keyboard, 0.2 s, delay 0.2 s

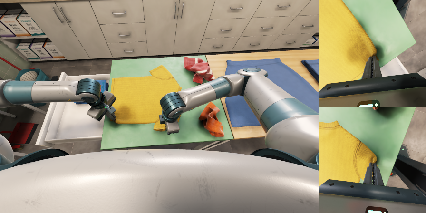R 45 633 194, 1 100 0, 18 0 -98, 3. L -257 634 253, 0 100 0, -44 0 -90, 3. Base. Head 0 63. Camera 1468, 0 89 45, 100 0 0

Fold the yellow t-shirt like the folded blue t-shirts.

R> a1 r10 w9 k2 x3 L> r4 w3 k1 q1
